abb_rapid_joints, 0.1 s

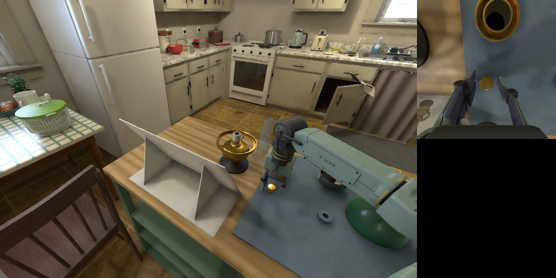R joints 47 96 -87 104 -83 91 -119, 722 45 846, 0 0 -100, -8 -100 0, 44. Torso joints 619. Base. Head 29 35. Camera 233 42 1365, 72 39 -58, 48 -88 0
MoveAbsJ [47.1,96.4,-87.1,103.6,-83.1,91.2,-118.8], vmax, fine, tool0;
g_MoveTo 44.5;
Set_torso [619.0];
Set_base [0.0,0.0,0.0];
Set_head [28.6,35.5];

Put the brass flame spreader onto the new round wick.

g_MoveTo 19.4;
Set_base [-0.1,0.0,0.0];
